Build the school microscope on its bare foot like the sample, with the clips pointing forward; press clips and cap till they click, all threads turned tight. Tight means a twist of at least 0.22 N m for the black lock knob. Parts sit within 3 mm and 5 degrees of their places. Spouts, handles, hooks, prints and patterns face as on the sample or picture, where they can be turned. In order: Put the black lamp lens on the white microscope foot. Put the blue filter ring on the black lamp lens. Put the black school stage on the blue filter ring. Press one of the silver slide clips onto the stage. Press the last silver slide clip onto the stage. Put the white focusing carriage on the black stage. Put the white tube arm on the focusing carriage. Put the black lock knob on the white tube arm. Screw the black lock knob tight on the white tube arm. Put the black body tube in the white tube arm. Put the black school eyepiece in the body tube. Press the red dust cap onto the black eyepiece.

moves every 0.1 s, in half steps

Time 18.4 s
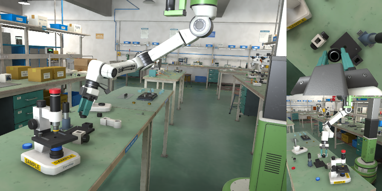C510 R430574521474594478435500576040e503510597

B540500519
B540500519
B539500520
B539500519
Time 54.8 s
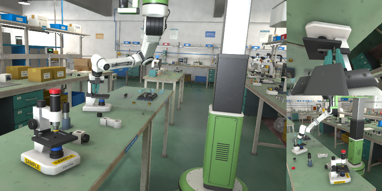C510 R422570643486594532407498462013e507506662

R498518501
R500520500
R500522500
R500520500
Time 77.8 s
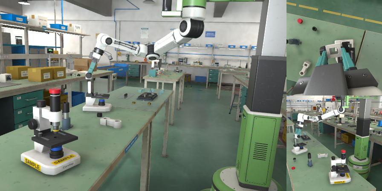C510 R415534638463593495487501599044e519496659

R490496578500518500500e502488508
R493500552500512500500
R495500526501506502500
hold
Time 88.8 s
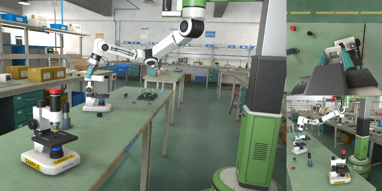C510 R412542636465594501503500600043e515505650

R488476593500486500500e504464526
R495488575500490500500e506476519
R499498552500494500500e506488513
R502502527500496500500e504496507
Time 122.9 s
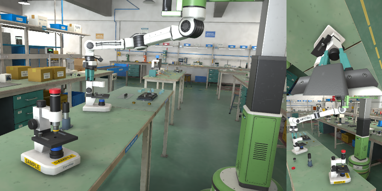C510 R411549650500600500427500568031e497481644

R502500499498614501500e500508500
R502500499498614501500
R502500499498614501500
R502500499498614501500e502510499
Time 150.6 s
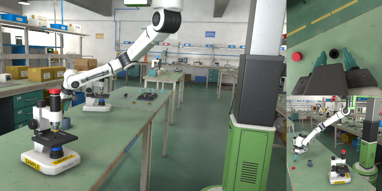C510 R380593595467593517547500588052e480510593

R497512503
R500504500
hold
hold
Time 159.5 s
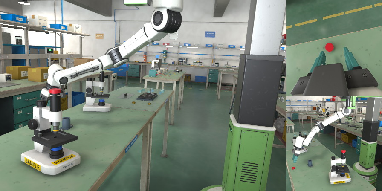C510 R366586565464593510527500596058e465505583

R482544476500494500500e479514458
R491522490
hold
hold
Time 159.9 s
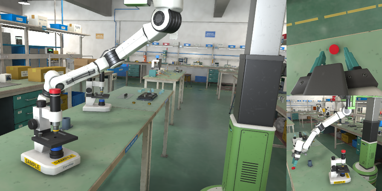C510 R364592562464593509524500597058e462507577

hold
R494518500
R485536500501500502460
R484540501501500502460
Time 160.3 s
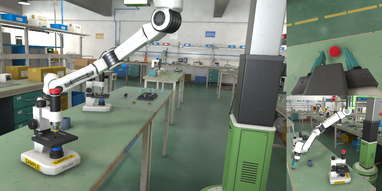C510 R362597562464593509524500597058e461509573

R489532503500500500460
R492518502
R498506501500500500460
R500498500500500500460
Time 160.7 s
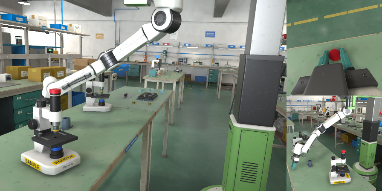C510 R360600562464593509524500597036e459510568

R502500499500500500490
R500500500500500500490
R500500500500500500490
R500498500
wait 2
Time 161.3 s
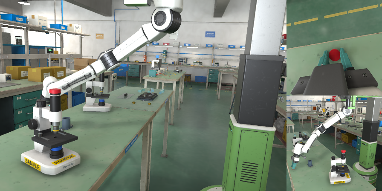C510 R360600562464593509524500597036e459510568

hold
R503474503
R507444508500504500500e513478550
R521422529500508500500e527470576
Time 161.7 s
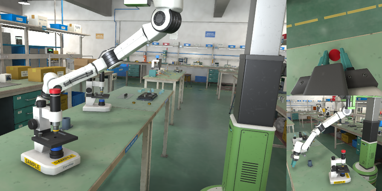C510 R361593563464593510526500596036e460508573

R537418547500510500500e543472587
R548418563498512501500e554476588
R554422567498512501500e558476583
R555424571500512500500
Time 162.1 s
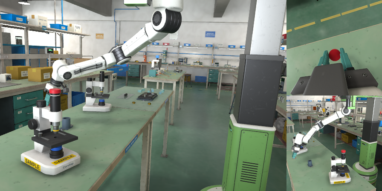C510 R371576576464592512534501594036e471503591

R557428573499512498500
R555428573499514498500
R555428573499514498500e559468558
R558430575499512498500e558462556
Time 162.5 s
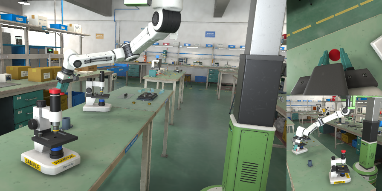C510 R383561591466593516543501590036e484498604

R558430575500512500500e561464551
R558432575500512500500e561468544
R558434575500512500500e560468539
R558434576499512498500e560468534
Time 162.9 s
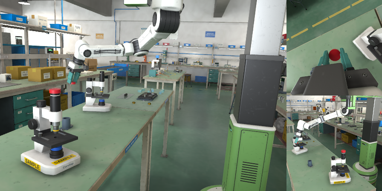C510 R396547607467593518550501586036e497490613

R558434575499512498500e562464532
R560436576500514500500e563464529
R561438578500514500500e562464525
R561444580500512500500e561466522
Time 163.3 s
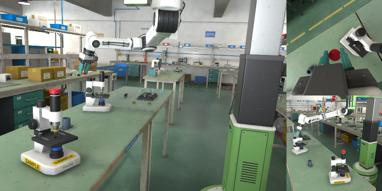C510 R408533623469593521558501581036e510483619

R562446582499512498500
R566454582499512498500
R567462584500512500500
R567482584500512500500e556486506
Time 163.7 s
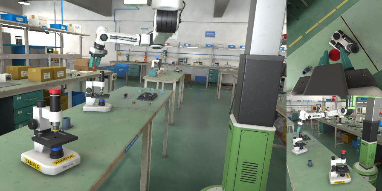C510 R422525640471593524565501576036e523478622

R562500582500512500500e553492503
R547516561502510499500
R533522540502506499500
R516516518
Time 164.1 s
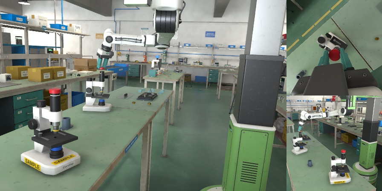C510 R431528652473593526569500572036e531478622

R506506507
hold
hold
R500504500
R500512500
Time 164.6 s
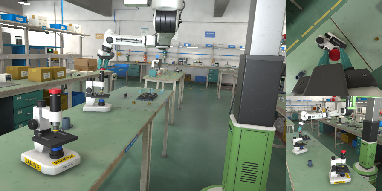C510 R432529652473593526569500572036e532479622

R502516499
R502516499
R500516500
R500516500
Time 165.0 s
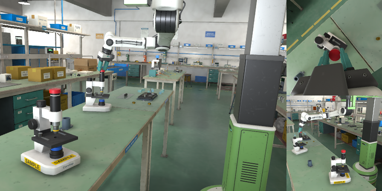C510 R432533652473593526569500572036e532481622

R500516500
R501516498
R501524498
R501528498
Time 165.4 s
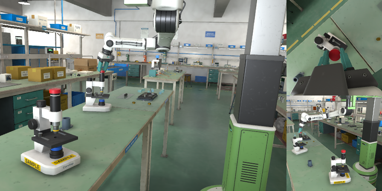C510 R432533652472592527569500572036e532482621

R502528499
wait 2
R500514500497502497515e496496501
R500504500e499488502
R500502500e498494501
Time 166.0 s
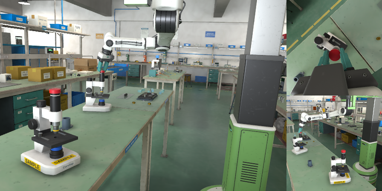C510 R432533652473593526570500572036e532481622

hold
hold
hold
hold
hold
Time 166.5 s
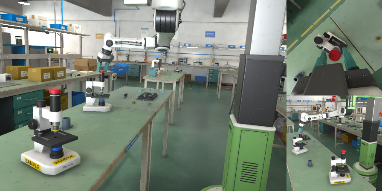C510 R432533652473593526570500572051e532481622

hold
R507476494500500500509
R514454485
R528436469
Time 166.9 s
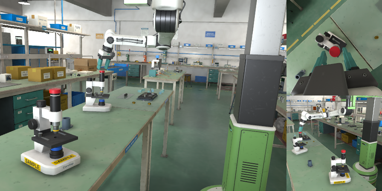C510 R434527650473593526570500572051e533479622

R538432453e545466503
R547438442
R550454437
R544472445
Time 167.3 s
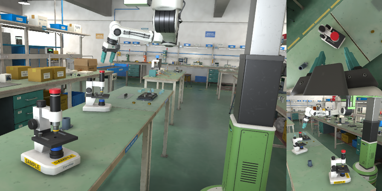C510 R443516638473593526570500572060e543474622

R534484459
R518494478
hold
R499500498
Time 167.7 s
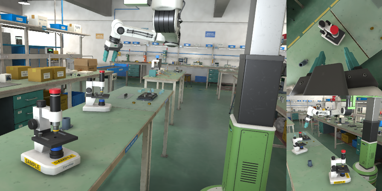C510 R446514634473593526570500572060e547474621

hold
hold
hold
hold
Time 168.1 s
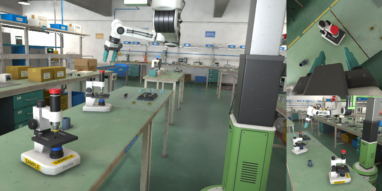C510 R446514634473593526570500572060e547474621

hold
hold
hold
hold
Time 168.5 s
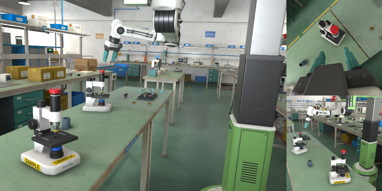C510 R446514634473593526570500572060e547474621

done
